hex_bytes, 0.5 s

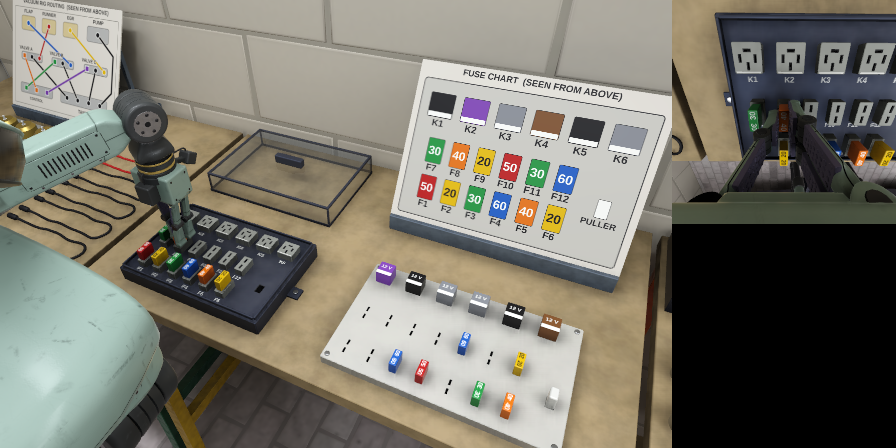R -330 623 714, 0 100 0, 89 0 -46, 11. Base. Camera 675, -3 65 76, 100 5 0

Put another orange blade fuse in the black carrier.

8008008007F4812801C83800800800
